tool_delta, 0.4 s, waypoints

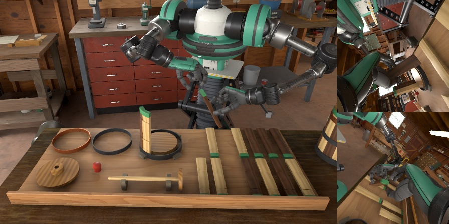R 93 393 842, 35 94 4, 94 -35 2, 33, tips 14 23 124, 23 70 125, 6 71 126, -10 40 66, -21 39 60. L 176 515 866, -87 45 -21, 24 0 -97, 29, tips 15 -25 124, 24 -69 125, 7 -69 125, -10 -43 56, -22 -41 51. Base. Camera 1440, 0 52 86, 100 1 0

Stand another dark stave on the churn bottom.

R506516515493506476501t500500500i500500500m500500500r499500500l501500500 L500500500500500500486t502479494i499511497m499511496r500500500l501501501 B500500500
